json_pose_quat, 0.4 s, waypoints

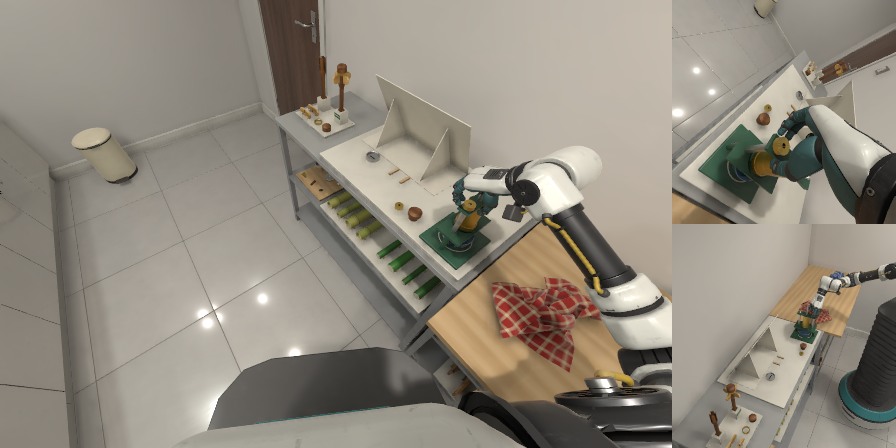R 463 -389 219, 14 -20 -97, 79 61 -1, 39, tips 15 20 125, 24 74 125, 6 74 125, -10 40 64, -21 39 57. Base. Camera 69 -12 705, 60 -6 -79, -10 -99 0
{"arm": {"position": [0.463, -0.389, 0.219], "rotation": [0.108, 0.439, 0.890, -0.058], "gripper": 0.039, "thumb": [0.015, 0.020, 0.125], "index": [0.024, 0.074, 0.125], "middle": [0.006, 0.074, 0.125], "ring": [-0.010, 0.040, 0.064], "little": [-0.021, 0.039, 0.057]}, "base": [0.000, 0.000, 0.000]}

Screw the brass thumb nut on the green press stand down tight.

{"arm": {"position": [0.464, -0.390, 0.220], "rotation": [0.117, 0.207, 0.971, -0.026], "gripper": 0.038, "middle": [0.007, 0.074, 0.126], "ring": [-0.010, 0.040, 0.065], "little": [-0.022, 0.039, 0.059]}}
